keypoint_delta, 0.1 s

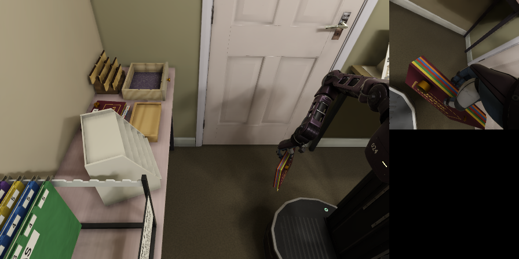R 470 877 701, 25 95 -16, -80 30 52, 23, tips 12 16 105, 20 53 105, 5 52 105, -8 36 47, -18 35 43. Base. Camera 1466, 2 70 71, 100 -3 0

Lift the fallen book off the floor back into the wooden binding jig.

R500495500488505508512496492t507546477i496474486m498477486r500500500l501499501 B500500500
